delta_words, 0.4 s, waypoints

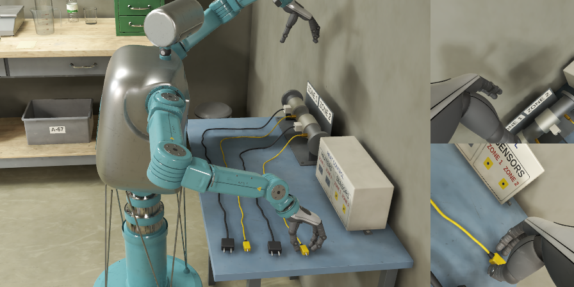R 272 937 1182, 3 99 -11, 98 -1 21, 28, tips 15 25 125, 21 68 125, 4 69 125. L 306 540 1813, 0 100 0, -99 0 -12, 96, tips 15 12 123, 21 -106 124, 4 -106 125. Base. Camera 953, 1 47 88, 100 -3 0

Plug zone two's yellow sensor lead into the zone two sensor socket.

R down 1 close 11t500506500i500495500m500495500 L right 0 B500500500
